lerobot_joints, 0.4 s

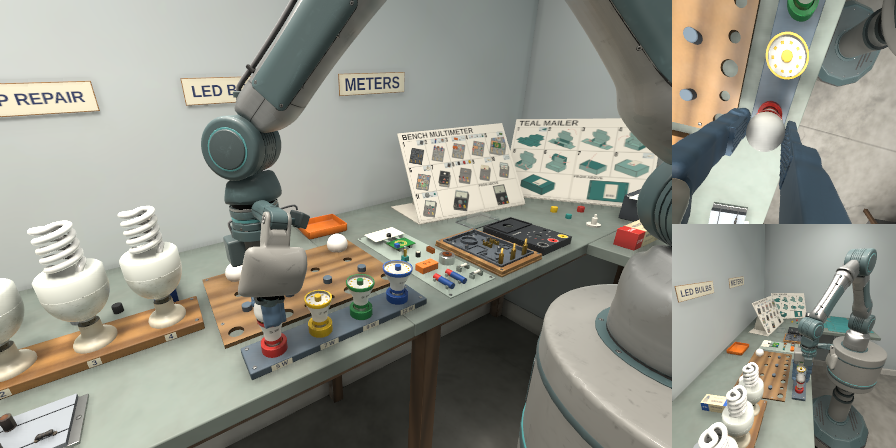R joints -50 31 106 3 45 -43, 362 404 85, -5 -1 -100, -100 -1 5, 42. Torso joints 136. Base. Camera -42 502 385, 82 -43 -37, -48 -87 -6
{"j1.pos": -49.7, "j2.pos": 31.2, "j3.pos": 105.7, "j4.pos": 2.7, "j5.pos": 45.1, "j6.pos": -42.7, "grip.pos": 47, "t1.pos": 136.0, "forward.pos": 0.0, "left.pos": 0.0, "turn_left.pos": 0.0}

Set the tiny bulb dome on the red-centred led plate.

{"j1.pos": -49.7, "j2.pos": 31.6, "j3.pos": 105.8, "j4.pos": 2.7, "j5.pos": 44.5, "j6.pos": -42.7, "grip.pos": 58, "t1.pos": 136.1, "forward.pos": 0.0, "left.pos": 0.0, "turn_left.pos": 0.0}
